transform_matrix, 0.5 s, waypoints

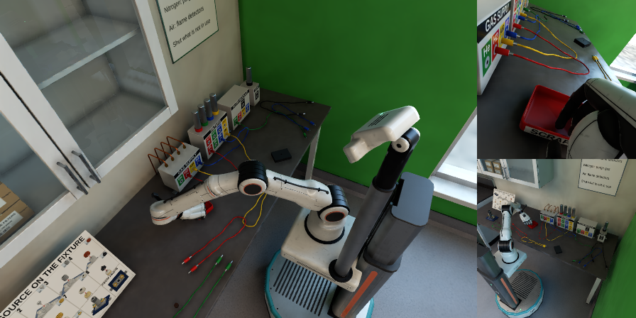R 649 202 850, 20 -9 -98, -38 -92 1, 10, tips 24 43 154, 25 88 157, 9 60 99, -14 58 86, -31 57 78. Base. Camera -6 683 2049, 39 -55 -73, -85 -51 -7
matrix: 0.902 -0.382 0.200 0.649 -0.372 -0.924 -0.089 0.202 0.219 0.006 -0.976 0.850; gripper: 0.010; thumb: 0.024 0.043 0.154; index: 0.025 0.088 0.157; middle: 0.009 0.060 0.099; ring: -0.014 0.058 0.086; little: -0.031 0.057 0.078
base: 0.000 0.000 0.000

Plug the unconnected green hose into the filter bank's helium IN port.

matrix: 0.902 -0.382 0.200 0.647 -0.372 -0.924 -0.089 0.202 0.219 0.006 -0.976 0.858; gripper: 0.009; thumb: 0.024 0.045 0.154; index: 0.024 0.088 0.156; middle: 0.009 0.062 0.106; ring: -0.014 0.057 0.093; little: -0.030 0.055 0.084
